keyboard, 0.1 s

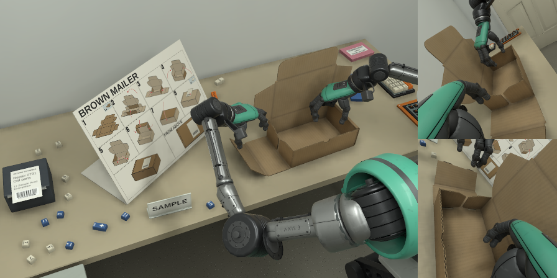R 361 999 1097, 3 100 -2, -96 3 28, 60, tips 15 9 124, 24 85 126, 6 84 125, -10 40 66, -21 40 59. L 117 969 995, 20 97 14, -74 24 -62, 77, tips 15 -2 125, 24 -94 126, 6 -95 125, -10 -40 66, -21 -39 59. Base. Camera 1089, 0 70 71, 100 0 0

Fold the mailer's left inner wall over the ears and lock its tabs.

R> a4 f6 s1 e1 x1 little 0 -1 0 L> a7 f4 e1 x20 thumb 0 -5 0 index 0 4 0 middle 0 4 0
